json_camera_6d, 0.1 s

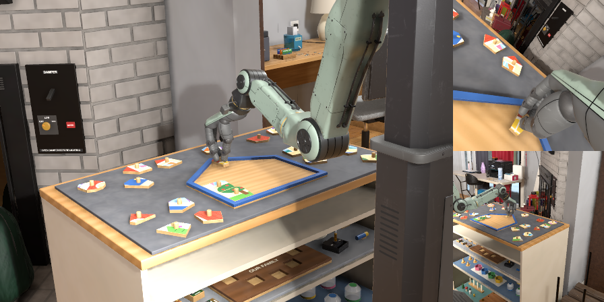R -16 12 1802, 5 95 31, -68 -19 70, 2, tips 19 45 149, 31 65 150, 9 69 150, -13 49 76. Base. Camera 615, -5 -95 -31
{"arm": {"position": [-0.016, 0.012, 1.802], "rotation": [-0.728, 0.248, -0.639, -0.684, -0.193, 0.704], "gripper": 0.002, "thumb": [0.019, 0.045, 0.149], "index": [0.031, 0.065, 0.150], "middle": [0.009, 0.069, 0.150], "ring": [-0.013, 0.049, 0.076]}, "base": [0.000, 0.000, 0.000]}

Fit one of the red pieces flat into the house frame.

{"arm": {"position": [-0.016, 0.015, 1.802], "rotation": [-0.728, 0.248, -0.639, -0.684, -0.193, 0.704], "gripper": 0.000, "thumb": [0.019, 0.048, 0.148], "index": [0.031, 0.064, 0.150], "middle": [0.009, 0.067, 0.149], "ring": [-0.013, 0.049, 0.076]}, "base": [0.000, 0.000, 0.000]}
